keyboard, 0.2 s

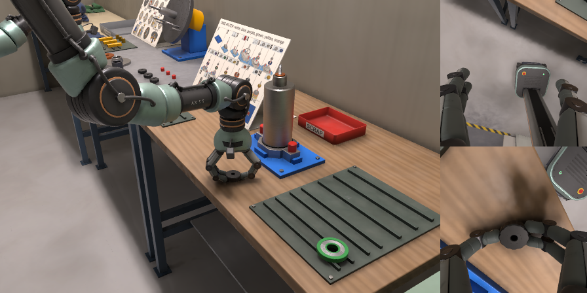R 16 548 830, 0 100 0, -100 0 5, 30, tips 0 -25 129, 12 22 130, -12 23 130. L -446 370 1195, 0 100 0, 76 0 -65, 126, tips 0 75 145, 12 -74 147, -12 -74 147. Base. Camera 550, -1 48 88, 100 3 0

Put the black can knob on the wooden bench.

R> a1 x14 thumb 0 -9 4 index 0 7 3 middle 0 9 4
